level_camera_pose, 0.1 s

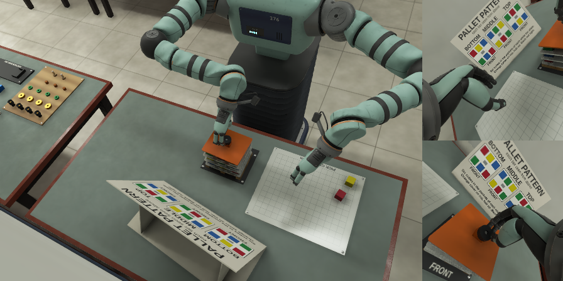R -48 864 582, 0 100 -1, -51 -1 -86, 3, tips 1 38 99, 18 55 105, 4 52 104. L 170 833 428, -10 99 11, 72 -1 69, 38, tips 13 -14 104, 18 -65 106, 4 -65 105. Base. Camera 1008, -9 83 56, 99 11 0
R488716396500600499449499414003t500500500i500500500m500500500 L543708357490599511572499569038t500500500i500500500m500500500 B500500500

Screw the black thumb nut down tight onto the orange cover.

R489716396500600500449500414026t506480505i500508500m500511501
